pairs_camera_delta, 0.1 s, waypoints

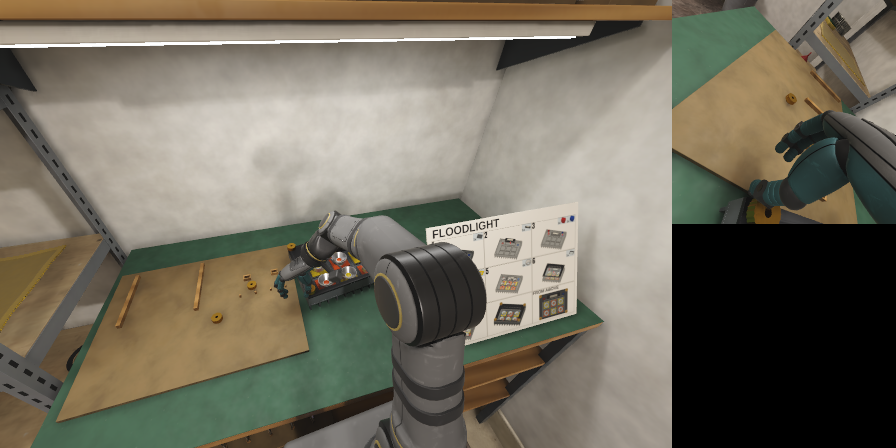R -102 173 657, 0 79 62, -100 6 -7, 39, tips 20 14 104, 18 65 106, 4 65 106. Base. Camera 620, 0 -79 -62

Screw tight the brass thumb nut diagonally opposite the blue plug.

position x=+10 y=-12 z=+15 rotation rx=-1.3 ry=-0.2 rz=+0.2 grip=-3 thumb thumb_x=-12 thumb_y=+2 thumb_z=-1 index index_x=+0 index_y=+0 index_z=+0 middle middle_x=+0 middle_y=+0 middle_z=+0 | base forward=+0 left=-1 turn_left=+0.0
